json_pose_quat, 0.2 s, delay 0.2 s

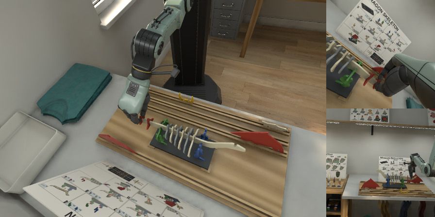R 648 -163 134, -2 -14 -99, 91 -41 4, 2, tips 19 42 148, 21 72 150, 8 54 76, -14 51 68. Base. Camera 936 26 656, -52 -17 -84, -10 99 -14
{"arm": {"position": [0.648, -0.163, 0.134], "rotation": [0.053, 0.838, 0.542, -0.044], "gripper": 0.002, "thumb": [0.019, 0.042, 0.148], "index": [0.021, 0.072, 0.150], "middle": [0.008, 0.054, 0.076], "ring": [-0.014, 0.051, 0.068]}, "base": [0.000, 0.000, 0.000]}

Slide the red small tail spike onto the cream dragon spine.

{"arm": {"position": [0.649, -0.163, 0.132], "gripper": 0.000, "thumb": [0.020, 0.050, 0.146], "index": [0.022, 0.065, 0.147]}}
